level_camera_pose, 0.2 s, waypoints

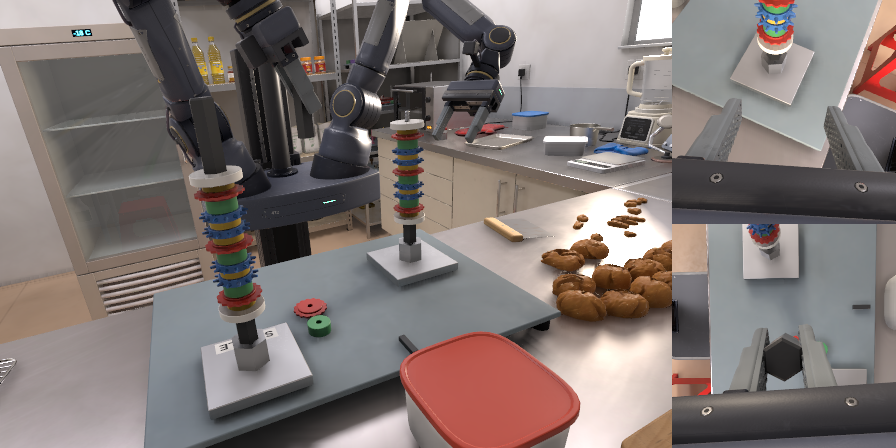R -45 47 608, 38 91 19, 43 0 -90, 23. L 230 153 844, -53 71 -47, -67 0 75, 67. Base. Camera 1213, -3 36 93, 100 8 0
R489512402538591519543500410023 L558538461447571453433500575067 B500500500

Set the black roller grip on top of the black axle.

R519505422533590528565500424015 L558538461447571453434500575067
